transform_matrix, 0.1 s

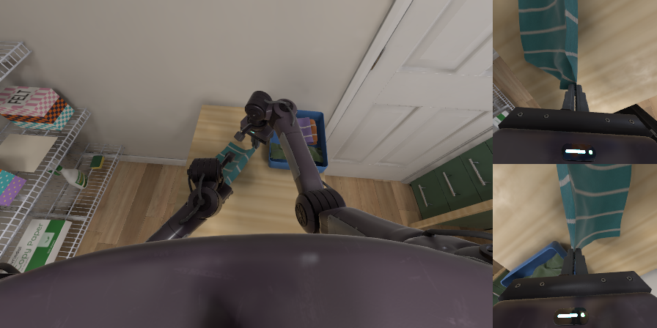R 558 -57 900, 3 0 -100, 63 78 2, 3. L 365 82 895, 11 -2 -99, -68 -74 -6, 2. Base. Camera 121 -2 1531, 49 -2 -87, -4 -100 0
right matrix: -0.776 0.630 0.032 0.558 0.630 0.777 -0.004 -0.057 -0.027 0.017 -0.999 0.900; gripper: 0.003
left matrix: 0.730 -0.675 0.107 0.365 -0.678 -0.735 -0.017 0.082 0.090 -0.060 -0.994 0.895; gripper: 0.002
base: 0.000 0.000 0.000

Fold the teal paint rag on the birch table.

right matrix: -0.776 0.630 0.035 0.558 0.630 0.777 -0.002 -0.058 -0.028 0.020 -0.999 0.921; gripper: 0.005
left matrix: 0.730 -0.675 0.107 0.365 -0.678 -0.735 -0.017 0.082 0.090 -0.061 -0.994 0.916; gripper: 0.000
